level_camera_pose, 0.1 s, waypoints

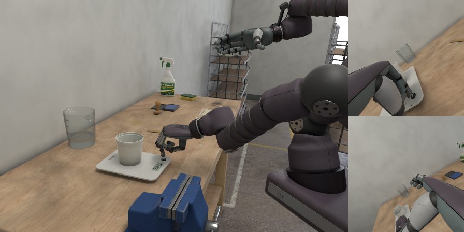R 212 58 945, -68 42 -60, -66 1 75, 114, tips 15 -48 120, 21 134 124, 4 133 123, -13 134 119, -31 133 100. L -21 425 870, -40 91 12, 87 42 -27, 0, tips 22 -47 90, 15 -43 141, 6 -35 80, -9 -32 70, -22 -31 63. Camera 466, 1 31 95, 100 -3 0
R553514486432542440434501575114t500500500i500500500m500500500r500500500l500500500 L495606468460591512587542473000t500500500i500500500m500500500r500500500l500500500

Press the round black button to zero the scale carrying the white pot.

Rt500500499i500499500m500501499r500500501 L495610468460591512587542473000
